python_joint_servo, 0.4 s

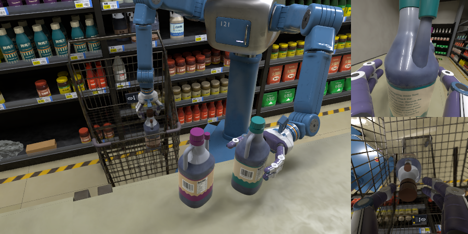R joints 117 11 107 -39 -18 75, 445 -298 719, -11 -9 -99, 67 -74 -1, 54, tips 0 -36 145, 12 35 147, -12 35 147. L joints 113 22 77 126 -61 -69, 791 278 979, 90 -44 -3, -44 -90 0, 112, tips 0 65 146, 12 -64 146, -12 -64 147. Torso joints 685. Camera 1337 375 1499, -70 -41 -59, -49 87 -3
right.servo_j([2.046, 0.199, 1.863, -0.674, -0.321, 1.312])
right.gripper.move(0.054)
right.move_thumb(0.000, -0.036, 0.145)
right.move_index(0.012, 0.035, 0.147)
right.move_middle(-0.012, 0.035, 0.147)
left.servo_j([1.979, 0.377, 1.350, 2.194, -1.058, -1.198])
left.gripper.move(0.112)
left.move_thumb(0.000, 0.065, 0.146)
left.move_index(0.012, -0.064, 0.146)
left.move_middle(-0.012, -0.064, 0.147)
torso.move(0.685)

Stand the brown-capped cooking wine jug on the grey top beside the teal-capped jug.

right.servo_j([2.044, 0.199, 1.860, -0.672, -0.321, 1.310])
right.gripper.move(0.040)
right.move_thumb(0.000, -0.027, 0.145)
right.move_index(0.012, 0.026, 0.147)
right.move_middle(-0.012, 0.026, 0.147)
left.servo_j([1.976, 0.375, 1.345, 2.195, -1.058, -1.196])
left.move_index(0.012, -0.064, 0.147)
